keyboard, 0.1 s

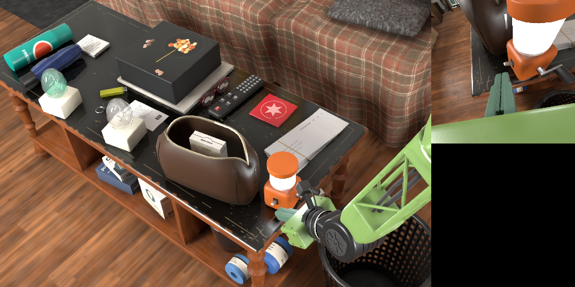R 43 1032 734, -55 56 62, 72 -7 69, 0. Camera 1074, -7 73 68, 100 9 0

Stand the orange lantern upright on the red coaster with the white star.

> d7 r19 s5
